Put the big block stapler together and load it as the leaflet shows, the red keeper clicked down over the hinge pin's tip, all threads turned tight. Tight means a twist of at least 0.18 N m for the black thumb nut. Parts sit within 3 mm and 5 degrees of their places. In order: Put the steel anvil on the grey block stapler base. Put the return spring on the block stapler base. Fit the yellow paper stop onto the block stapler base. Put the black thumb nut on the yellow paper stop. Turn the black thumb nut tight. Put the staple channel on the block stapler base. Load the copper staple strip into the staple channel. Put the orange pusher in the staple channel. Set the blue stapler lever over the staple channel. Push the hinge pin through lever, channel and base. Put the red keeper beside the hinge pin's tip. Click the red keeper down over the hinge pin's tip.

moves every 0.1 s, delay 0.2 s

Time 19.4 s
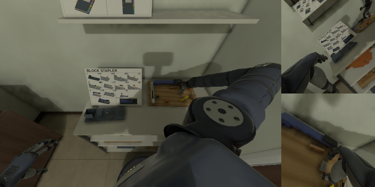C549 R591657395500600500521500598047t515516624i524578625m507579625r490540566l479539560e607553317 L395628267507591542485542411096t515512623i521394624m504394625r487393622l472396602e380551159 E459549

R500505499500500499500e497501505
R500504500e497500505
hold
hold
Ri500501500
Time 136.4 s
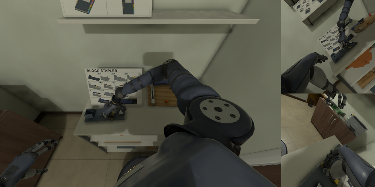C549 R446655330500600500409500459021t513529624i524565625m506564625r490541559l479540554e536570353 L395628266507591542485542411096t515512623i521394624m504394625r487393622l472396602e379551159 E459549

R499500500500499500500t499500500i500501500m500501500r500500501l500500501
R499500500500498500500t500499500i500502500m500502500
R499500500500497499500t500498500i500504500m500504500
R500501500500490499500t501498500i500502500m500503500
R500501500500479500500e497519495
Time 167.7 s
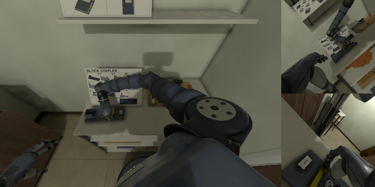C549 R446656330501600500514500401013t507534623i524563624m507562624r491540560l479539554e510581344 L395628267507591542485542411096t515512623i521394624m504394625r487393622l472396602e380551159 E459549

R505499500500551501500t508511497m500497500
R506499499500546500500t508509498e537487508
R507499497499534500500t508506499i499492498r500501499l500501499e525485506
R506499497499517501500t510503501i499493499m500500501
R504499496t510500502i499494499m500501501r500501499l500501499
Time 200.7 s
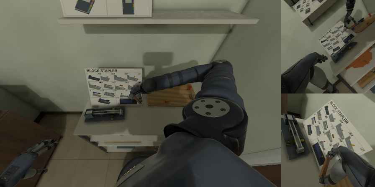C549 R489629351501600500437500578065t514502625i524582625m506582625r490543556l478542551e584564339 L395628267507591542485542411096t515512623i521394624m504394625r487393622l472396602e380551159 E459549

R464499491500482500500
R464499491500482501500
R464500490500482501500e471505511
R464500490500482500500e469503511
R464501490500481500500e468503510
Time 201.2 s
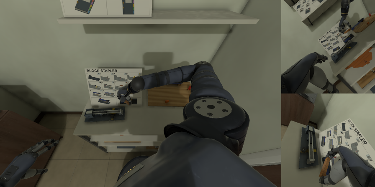C549 R470629346500600500414500551065t514502625i524582625m506582625r490543556l478542551e570569346 L395628267507591542485542411096t515512623i521394624m504394625r487393622l472396602e380551159 E459549

R465505490500481500500
R468511492500482501500
R473520493499482501500
R482527495499483501500
R492530498500485500500
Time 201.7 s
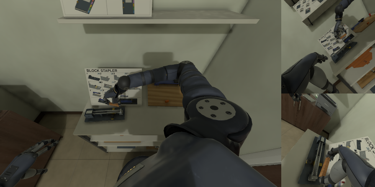C549 R452630341501600500402501522065t514502625i524582625m506582625r490543556l478542551e553572351 L395628267507591542485542411096t515512623i521394624m504394625r487393622l472396602e380551159 E459549

R498524500501489500500t502514500
R500512500
R501502500500499501500
R501499500
hold
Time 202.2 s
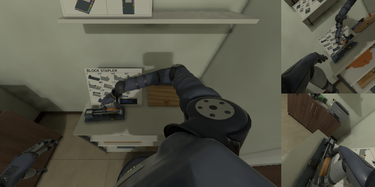C549 R446643339501600500400501496065t515502625i524582625m506582625r490543556l478542551e547576351 L395628266507591542485542411096t515512623i521394624m504394625r487393622l472396602e380551159 E459549

R500502500500499500500
R500506500500498500500
R500507500500498500500
hold
hold
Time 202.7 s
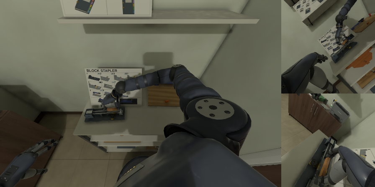C549 R446644340500600500400500494065t515502625i524582625m506582625r490543556l478542551e547576351 L395628267507591542485542411096t515512623i521394624m504394625r487393622l472396602e380551159 E459549

hold
Rt500514500
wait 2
R500502498506499500500
R499504496513499501500
R498505495516499501500
R498504496515500501500
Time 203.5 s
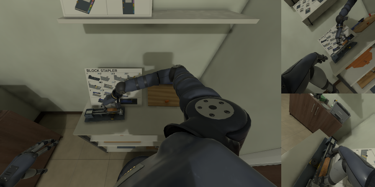C549 R446646340500600503400500493065t515502625i524582625m506582625r490543556l478542551e546577350 L395628267507591542485542411096t515512623i521394624m504394625r487393622l472396602e380551159 E459549

R498504497509500501500
R499505499
R500505500
R501505499
hold
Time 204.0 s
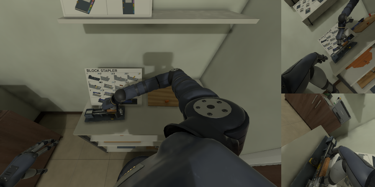C549 R445648339498597523400500492065t515502625i524582625m506582625r490543556l478542551e545581349 L395628267507591542485542411096t515512623i521394624m504394625r487393622l472396602e380551159 E459549

R500501498499500500500
R500501500494500500500e499492503
R500502503487500499500
R500502506484500498500
R500502506484500499500
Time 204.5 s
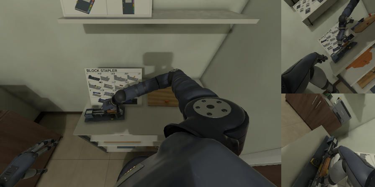C549 R445650338498598521400500492065t515502624i524581625m506582625r490543556l478542551e545581349 L395628267507591542485542411096t515512623i521394624m504394625r487393622l472396602e380551159 E459549

R499501504490500500500
R500502502
hold
hold
hold
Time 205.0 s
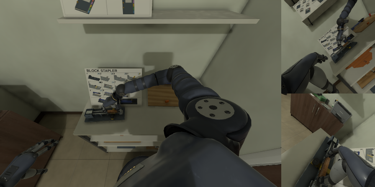C549 R445651340500600499400500492064t515502624i524581625m506582625r490543556l478542551e544577350 L395628267507591542485542411096t515512623i521394624m504394625r487393622l472396602e380551159 E459549

Rt500511501i499494500m500496500
Rt500504500i500498500m500499500
R501500500t500499500i500501500m500501500
Rt500498500i500502500m500502500
Rt500497500i500503500m500503500
Rt500496500i500504500m500505500
Rt500496500i500512500m500512500r500500503l500499504
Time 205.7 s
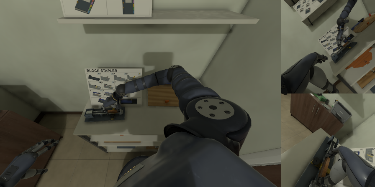C549 R445651340500600499400500492069t515499624i524583625m506583625r490543556l478542551e544577351 L395628267507591542485542411096t515512623i521394624m504394625r487393622l472396602e380551159 E459549

Rt501500500i499511500m500512500r500499504l500499503
Rt500503500i499506500m500510500r500498507l501498506
Rt500504500m501506500l500500503
Ri500499500r500500503l500500503
Rm500501501r500500502l500500502
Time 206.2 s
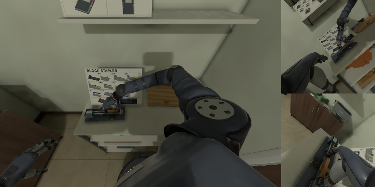C549 R445651340500600499400500492082t515498624i524595626m506597625r490541562l478540556e544577351 L395628267507591542485542411096t515512623i521394624m504394625r487393622l472396602e380551159 E459549

Rm500499501r500500502
R500500500500500499500m500498501
R500500500500500497500m500497500r500499501l500500501
R500498500501500493500m500496500
R499496500501500488500m500496500
R499495500501500486500m500496500l501499501
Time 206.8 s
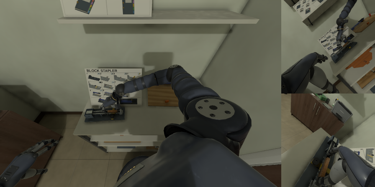C549 R445650340502600499400502492081t515500624i524594626m507598625r490540566l478540559e543577351 L395628267507591542485542411096t515512623i521394624m504394625r487393622l472396602e380551159 E459549

R500496500501500486500
R503497500500500490500
R506499500500500495500m500498501
R508500501
R509500501
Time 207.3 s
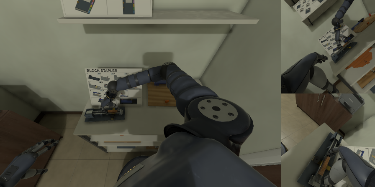C549 R447648340523597500403523493079t515500624i524594626m506594625r490540566l479539560e535573352 L395628267507591542485542411096t515512623i521394624m504394625r487393622l472396602e380551159 E459549

R509500501
R508501500
R506501500m499500500
R506501500
Rm500501500
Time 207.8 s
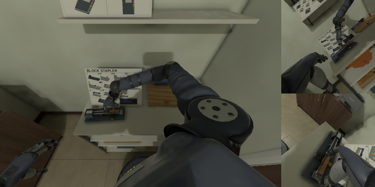C549 R451648340523597501403523493078t515500624i524594626m506593626r490540566l479539560e538573352 L395628267507591542485542411096t515512623i521394624m504394625r487393622l472396602e380551159 E459549

R503500501
hold
hold
hold
R497500500t500508500i500493500m500492500
R495499499t500512500i500489500m500488500
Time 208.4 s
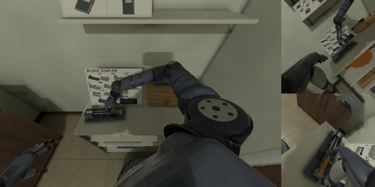C549 R452648340523597501403523493079t515500624i524594626m506594626r490540566l479539560e540572352 L395628267507591542485542411096t515512623i521394624m504394625r487393622l472396602e380551159 E459549

R493496499t500511500i500489500m500488500
R493492500t500511500i500489500m500503500
R495488500t500510500i500489500
R498486500500501500500t500509500i500488500
R509491503500504500500t500509500i500492500
